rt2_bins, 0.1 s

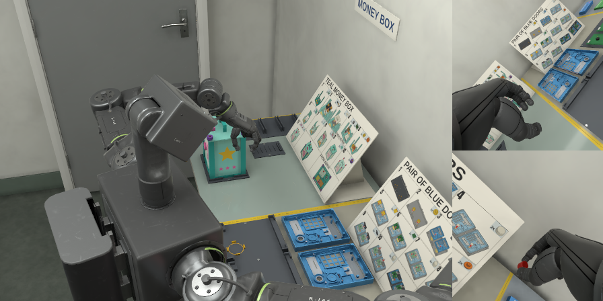R 661 -373 226, 1 0 -100, 97 -25 1, 3, tips 12 28 104, 14 49 105, 6 38 53, -8 34 48, -18 34 44. L 432 329 265, 0 0 -100, -88 48 -1, 30, tips 13 -18 104, 20 -60 105, 5 -60 105, -8 -34 56, -18 -33 50. Base. Camera -148 -707 1092, 36 73 -58, 89 -46 -2

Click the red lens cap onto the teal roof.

0 123 144 135 128 128 136 255 129 128 128 128 128 128 128 128 128 128 128 128 128 129 127 128 128 128 128 128 128 161 128 128 128 128 128 128 128 128 128 128 128 128 128 128 128 128 128 128
